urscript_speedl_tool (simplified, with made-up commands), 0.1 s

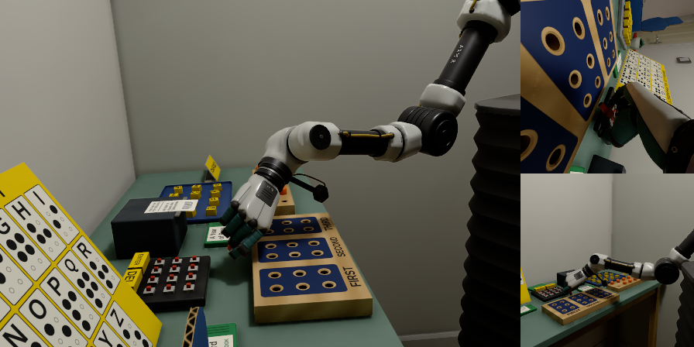R -74 329 676, -68 73 -2, 3 0 -100, 8, tips 17 30 106, 18 62 108, 6 44 65, -10 42 58, -22 41 52. Base. Camera 365, -2 27 96, 100 6 0

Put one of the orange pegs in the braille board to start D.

speedl(in_tool([0.034, 0.000, 0.011, 0.00, 0.00, 0.00]), a=5)
rq_move(238)
set_thumb([0.000, 0.000, 0.000])
set_index([0.000, 0.000, 0.000])
set_middle([0.000, 0.005, 0.016])
set_ring([0.000, 0.000, 0.000])
set_little([0.009, -0.010, 0.012])
set_base([0.000, 0.000, 0.00])
